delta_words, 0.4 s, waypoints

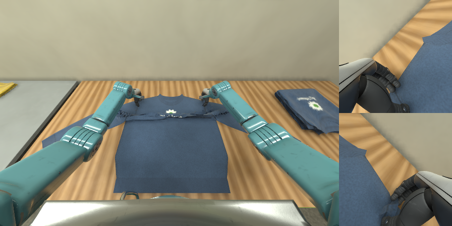R 230 550 523, 0 100 0, 1 0 100, 36, tips 15 22 124, 21 72 125, 4 73 125. L -205 552 523, 1 100 0, -1 0 -100, 36, tips 15 -21 124, 21 -73 126, 4 -72 125. Base. Head 0 52. Camera 569, 0 79 62, 100 0 0

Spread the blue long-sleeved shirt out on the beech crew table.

R down 5 tipaway 0 close 1t500500500i500500500m500500500 L down 5t501500500i500500500m500500500 B500500500
